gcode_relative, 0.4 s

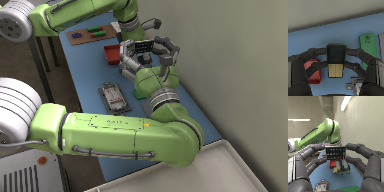R 533 -156 215, 12 97 20, 99 -12 0, 47, tips 19 -32 134, 18 31 134, -18 31 133, -18 -31 134. L 600 -11 51, 31 3 -95, -19 -98 -10, 39, tips 18 28 130, 18 -28 131, -18 -28 131, -18 28 131. Base. Camera 332 -585 513, 32 63 -71, 92 -40 5

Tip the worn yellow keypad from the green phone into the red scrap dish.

T1 G91 G1 X0.0 Y0.0 Z0.0 A0.0 B0.0 C0.0 S43.3
T2 G91 G1 X-9.0 Y34.6 Z27.5 A2.4 B-21.5 C-0.3 S24.4
